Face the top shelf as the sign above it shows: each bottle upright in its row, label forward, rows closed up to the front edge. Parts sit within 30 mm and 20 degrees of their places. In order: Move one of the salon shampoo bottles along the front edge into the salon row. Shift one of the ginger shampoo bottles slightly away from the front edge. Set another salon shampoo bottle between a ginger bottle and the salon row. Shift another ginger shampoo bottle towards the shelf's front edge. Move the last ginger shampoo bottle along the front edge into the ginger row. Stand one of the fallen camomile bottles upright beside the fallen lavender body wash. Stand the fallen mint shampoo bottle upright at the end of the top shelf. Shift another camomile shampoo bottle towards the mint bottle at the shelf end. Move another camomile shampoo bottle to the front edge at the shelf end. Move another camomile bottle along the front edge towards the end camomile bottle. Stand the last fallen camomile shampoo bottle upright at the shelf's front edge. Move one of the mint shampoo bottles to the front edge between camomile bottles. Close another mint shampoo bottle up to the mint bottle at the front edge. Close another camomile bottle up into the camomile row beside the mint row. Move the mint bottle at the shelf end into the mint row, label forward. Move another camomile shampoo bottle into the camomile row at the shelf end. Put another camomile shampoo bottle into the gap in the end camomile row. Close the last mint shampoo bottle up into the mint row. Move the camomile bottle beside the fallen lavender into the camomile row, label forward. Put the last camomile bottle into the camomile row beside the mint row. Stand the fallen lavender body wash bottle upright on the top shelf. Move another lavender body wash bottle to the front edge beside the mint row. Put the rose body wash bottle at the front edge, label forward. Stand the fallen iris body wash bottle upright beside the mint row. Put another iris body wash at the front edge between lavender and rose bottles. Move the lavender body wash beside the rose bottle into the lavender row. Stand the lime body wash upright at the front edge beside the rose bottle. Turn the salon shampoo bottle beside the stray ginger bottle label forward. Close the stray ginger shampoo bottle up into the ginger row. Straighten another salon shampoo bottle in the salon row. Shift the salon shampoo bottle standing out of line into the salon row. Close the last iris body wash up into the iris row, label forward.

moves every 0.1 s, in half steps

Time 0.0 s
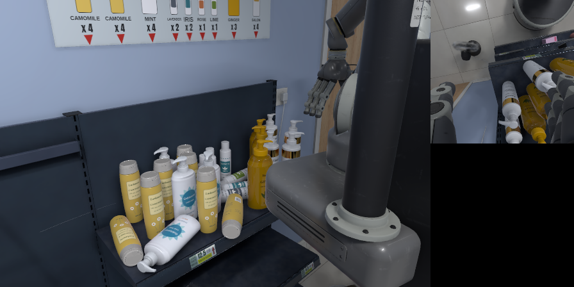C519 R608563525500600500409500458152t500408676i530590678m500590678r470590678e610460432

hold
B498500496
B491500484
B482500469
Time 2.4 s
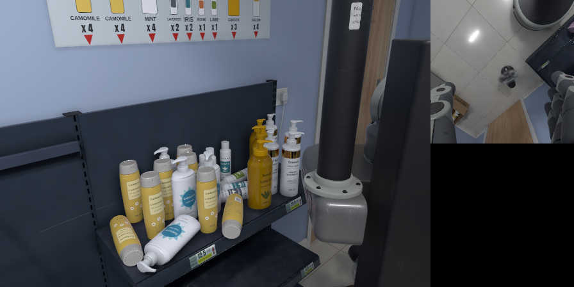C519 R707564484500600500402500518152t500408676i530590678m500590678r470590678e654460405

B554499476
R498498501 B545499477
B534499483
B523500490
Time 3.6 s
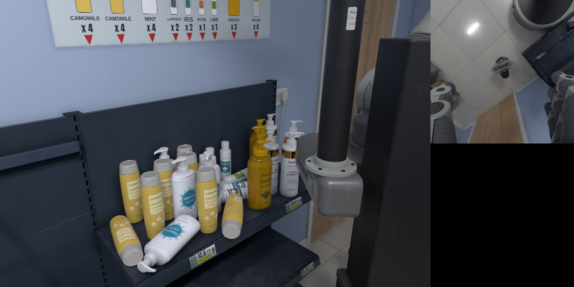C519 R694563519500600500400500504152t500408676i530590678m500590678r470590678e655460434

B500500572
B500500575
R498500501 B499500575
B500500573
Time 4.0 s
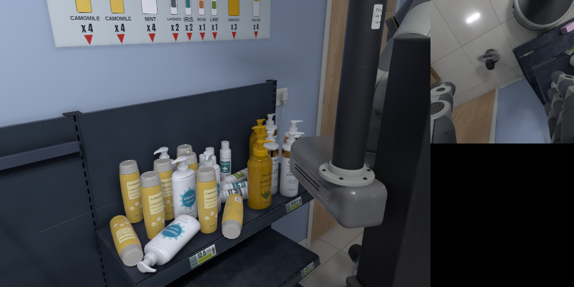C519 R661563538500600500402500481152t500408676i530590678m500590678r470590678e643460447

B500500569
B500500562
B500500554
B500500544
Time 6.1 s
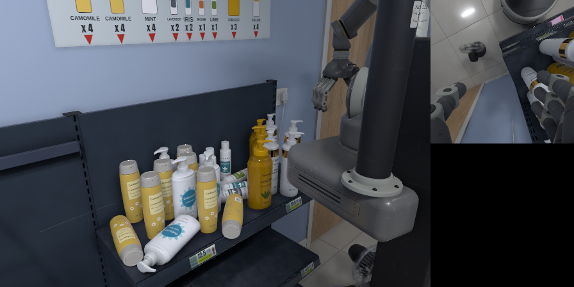C519 R619565546499600500402499482113t500427676i530563678m500563678r470563678e623457456

R472508482500530500500t500508499i500488500m500488500r500488500
R469508481500530500500t500509499i500488500m500488500r500488500
R468508479501530502500t500509499i500488500m500488500r500488500
R471506480499530503500t500510500i500488500m500488500r500488500
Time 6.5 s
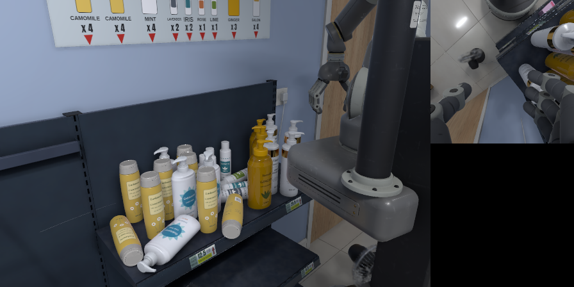C519 R612567541499600500400499505088t500437676i530548678m500548678r470548678e619454453

R471506480499530503500t500511500i500488500m500488500r500488500
R469508481500532500500t500511500i500490500m500490500r500490500
R471508480500532500500t500511500i500495500m500495500r500495500
R471506480501530502500t500512500i500496500m500496500r500496500
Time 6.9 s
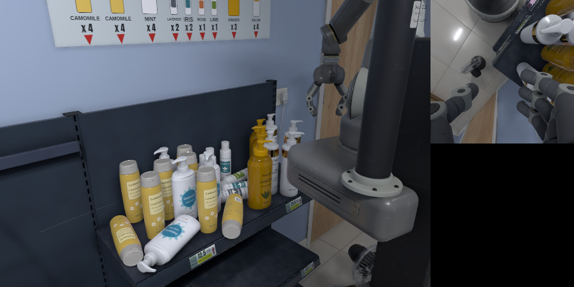C519 R606569537498600501404498529066t500449676i530538678m500538678r470538678e615451452

R471506480501530502500t500512500
R468508479501530502500t500502500i500499500m500499500r500499500
R469508481500530500500t500506499i500495499m500495499r500495499
R471506480498530501500t500503500i500499500m500499500r500499500
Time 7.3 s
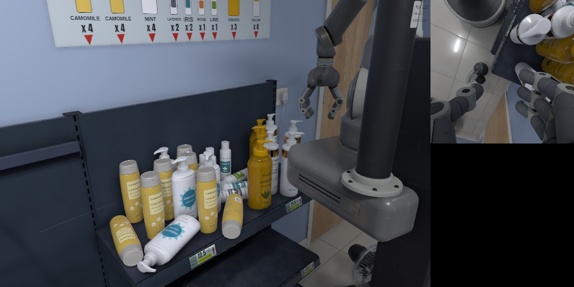C519 R599570533498600502414497550054t500457675i530535678m500535678r470535678e611448449

R469506481501530502500t500505500
R471508480501530502500i500501500m500500501r500500501
R471508480500530500500t500510498i500496499m500496499r500496499
R469508481500530500500t500502500i500501500m500501500r500501500
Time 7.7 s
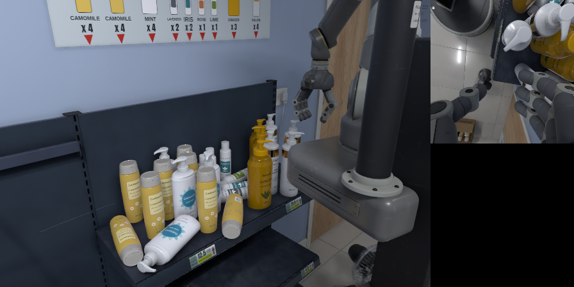C519 R593572529498600503428497569046t500464675i530533677m500533678r470533678e606446447

R469508481501530502500
R471506480501530502500
R471506480501532502500e487494491
R469508481501532502500e488494492
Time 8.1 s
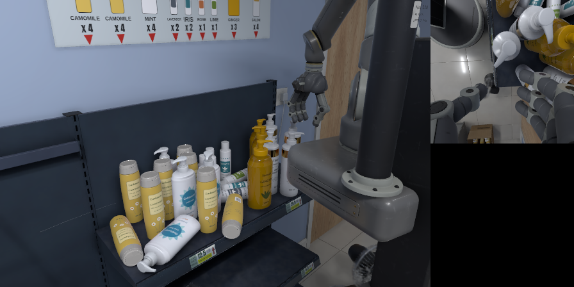C519 R586574525497600504447495585050t500463675i530536678m500536678r470536678e603444445

R468508479500530500500e483494492
R469506481500528500500
R472506482500528500500
R475506483500528500500
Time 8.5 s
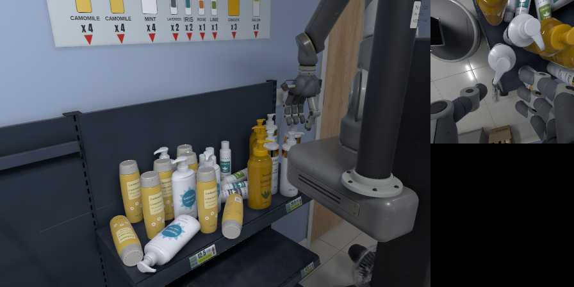C519 R580575520499600504467495594050t500462675i530536678m500536678r470536678e599443444

R478506486501524502500
R481506487501520502500
R483504488500516500500
R487502491502512499500
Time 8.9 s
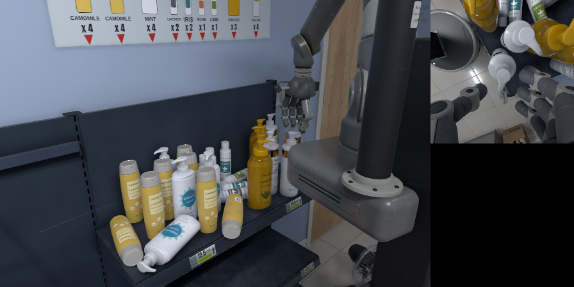C519 R576576518499600505481495598050t500462675i530536678m500536678r470536678e596442443

R490502493502510499500
R491502495500508500500
R494502496500506500500
R494502496500506500500
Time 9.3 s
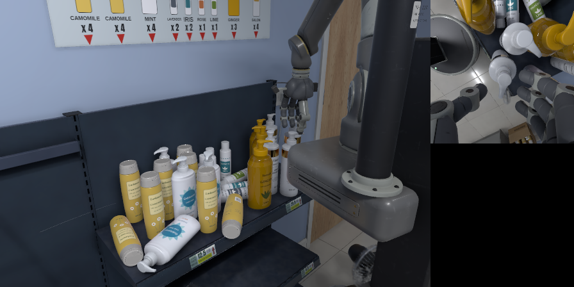C519 R574577517500600506487494599050t500462675i530536678m500536678r470536678e594441442

hold
hold
hold
R500534504
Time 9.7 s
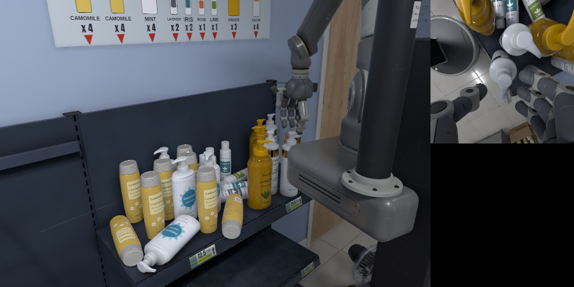C519 R574577517500600506488494599050t500462675i530536678m500536678r470536678e594441442

R499568507t500503500i500496500m500496500r500496500
R499572507t500511500i500488500m500488500r500488500
R500552504t500511500m500488500r500488500
R499526498t500511500i500488500m500488500r500488500
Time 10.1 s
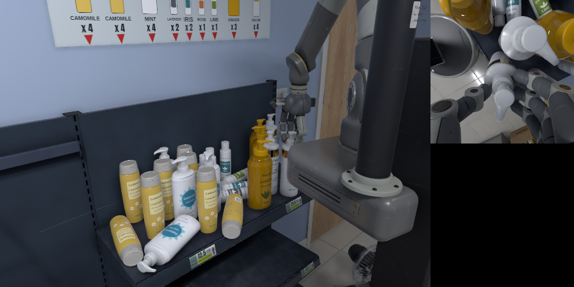C519 R573591518499600505488495599031t500471676i530525678m500526678r470525678e594447452

R501508497t500511500i500488500m500492500r500488500
R501502497t500502500i500497500m500499499r500497500
R500502496t500508497i500498498m500493497r500498498
Rt500518492i500494496m500486495r500494496
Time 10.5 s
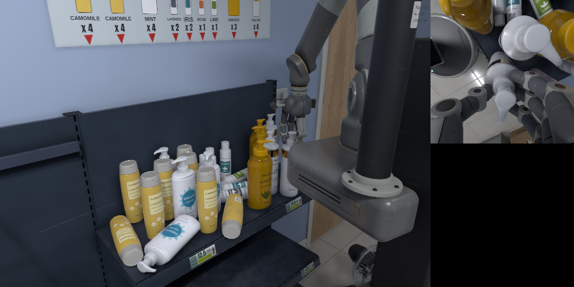C519 R574591517499600506488494599027t500476675i530520677m500526678r470518677e594447453

Rt500526488i500488495m500481494r500489495
R499500498t500524489m500481494
Rt500520492r500496499
Rt500515494i500491497m500482495r500501501
hold
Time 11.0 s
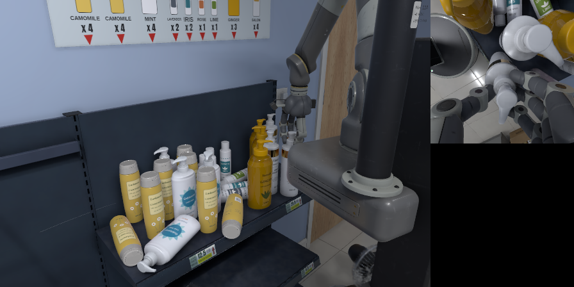C519 R574591517500600506488494599025t500478674i530520677m500526678r470510674e594447452

Rt500516494
hold
hold
R500500500
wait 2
R500494500
R500486500
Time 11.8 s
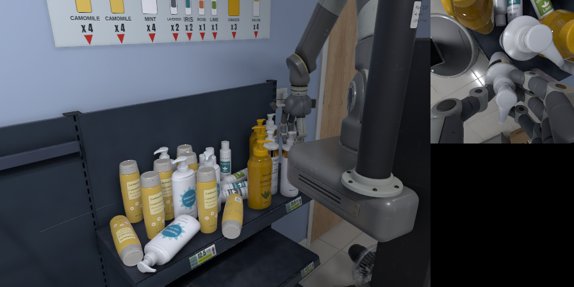C519 R574591517500600506488494599025t500478675i530520677m500526678r470510674e594447452

R500476500t500518493i500490497m500481494r500499500
R500468500t500521491i500488496m500480493r500498499
R500472500t500524490i500487496m500478493r500496499
Rt500525489i500486495m500477492
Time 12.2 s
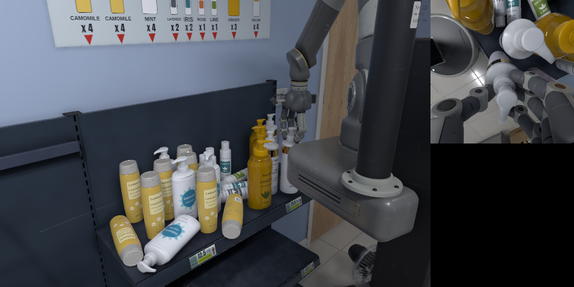C519 R573587517500600506488494599024t500478675i530520678m500526679r470509674e594445449

R500494500t500525489i500485495r500496499
Rm500475491
hold
hold
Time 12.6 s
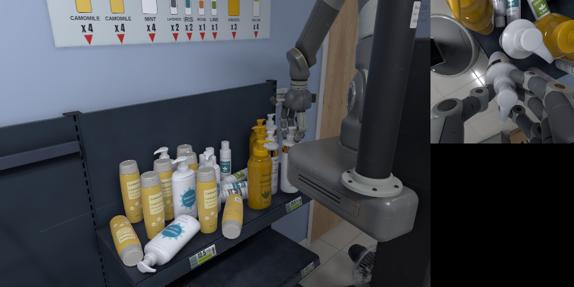C519 R573586517500600506488494599024t500479675i530520678m500526679r470505673e594445449

hold
R503494501501498502500
R510488508501492502500
R524482520500484500500
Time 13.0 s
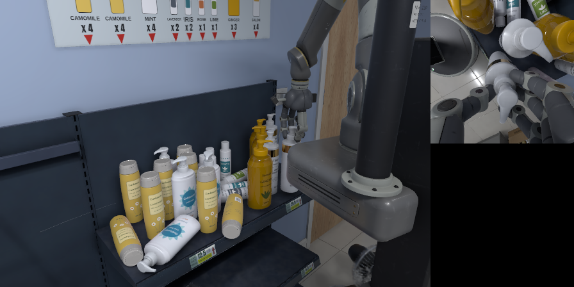C519 R574586518499600506486494599024t500479675i530520678m500526679r470505673e595445449

R547484540500472500500
R568492557501460502500
R584498572503452503500e571532534
R587504574504450505500
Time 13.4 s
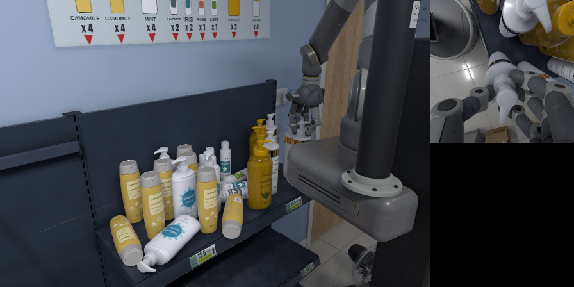C519 R588585530497600506458493591024t500479675i530520678m500526679r470505673e605449454

R570514567503458503500
R546524552503468501500
R519524531502482499500
R504524514500492500500t500518493i500488496m500481494
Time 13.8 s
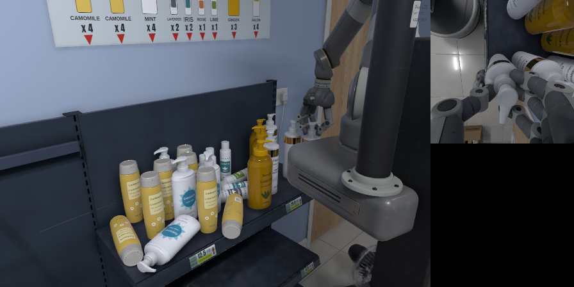C519 R599590541494600506438491578024t500479675i530520678m500526679r470505673e616458462

R497512503t500506498i500496499m500493499
Rt500499500i500501500m500501500r500501500
Rt500498500i500502500m500502500r500502500
Rt500497500i500503500m500503500r500504501
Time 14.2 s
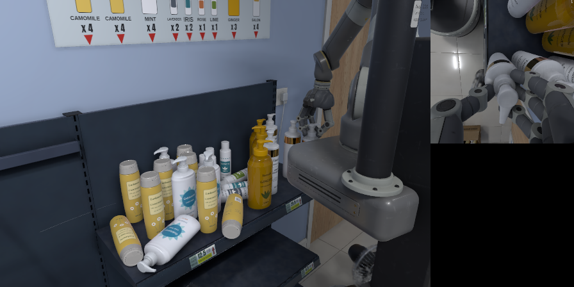C519 R599591542494600506437492577028t500476675i530522679m500528679r470506673e616459463

Rt500496500i500504500m500504500r500505501
Rt500487500i500513499m500510499r500521503
Rt500485501i500511500m500506499r500523504
Rt500489501i500508500m500502499r500519503
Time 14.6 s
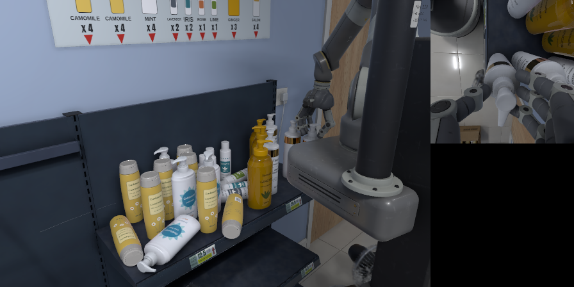C519 R599592542494600506437491577046t500466675i530532678m500535679r470523676e616459463

Rt500497501r500510502
Rt500501500r500505501
hold
R498500501r500502500
